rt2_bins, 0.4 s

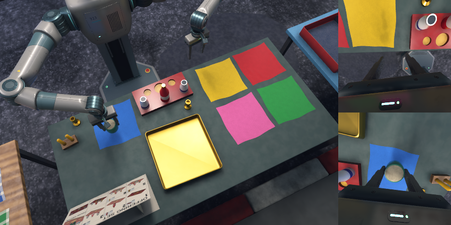R 599 -199 112, 0 0 -100, 0 -100 0, 68. L 405 407 162, 0 0 -100, 12 -99 0, 76. Base. Camera 1146 -39 1274, -38 13 -92, 41 91 -4

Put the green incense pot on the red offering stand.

0 99 143 127 128 128 128 132 128 128 128 128 128 128 103 128 128 128
